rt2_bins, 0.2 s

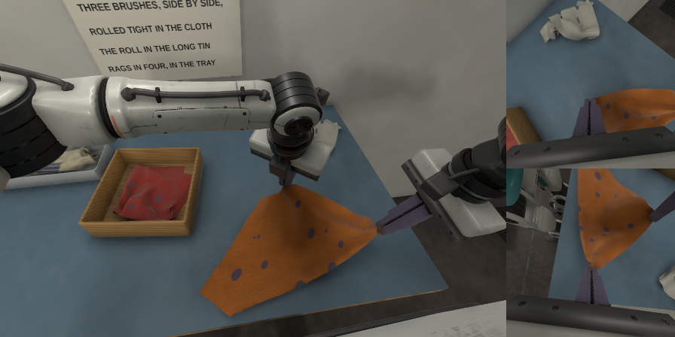R 296 -307 105, 12 13 -98, 99 1 12, 3. L 439 -142 106, 24 -15 -96, -63 -78 -4, 2. Base. Head -10 50. Camera 146 -14 519, 63 -11 -76, -18 -98 0

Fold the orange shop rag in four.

0 136 129 147 127 123 137 247 129 135 149 127 125 138 248 128 128 128 128 128
